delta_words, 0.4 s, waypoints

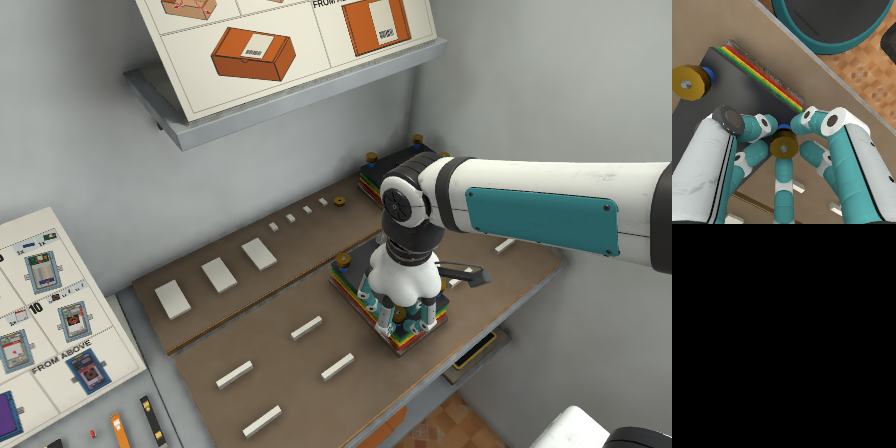R 91 543 347, 0 100 0, -93 0 -38, 32, tips 0 -24 146, 23 -7 146, 14 19 146, -14 19 146, -23 -8 146. Base. Camera 648, -1 70 71, 100 1 0

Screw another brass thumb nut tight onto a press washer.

R right 1 up 1 ccw 48 close 1t500500501i500500500m500500500r500500500l500500500 B500500500
